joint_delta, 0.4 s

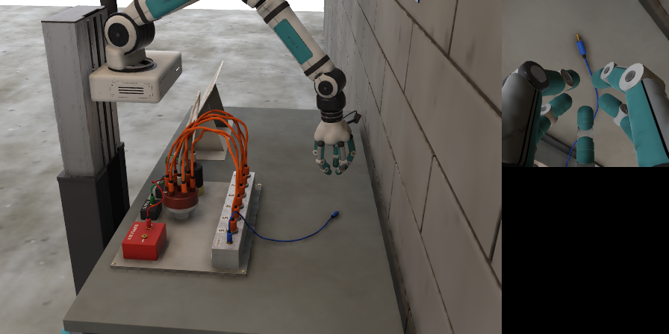R joints 15 52 86 8 36 80, 672 -140 161, 11 5 -99, -18 -98 -7, 30, tips 0 -23 146, 22 -7 147, 13 18 146, -13 19 147, -21 -7 146. Torso joints 867. Base. Camera 569 -1590 832, -8 90 -42, 100 10 0

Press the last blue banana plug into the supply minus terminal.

R493611405511519654499t500501500i500500500m500500500r500500499l500500500
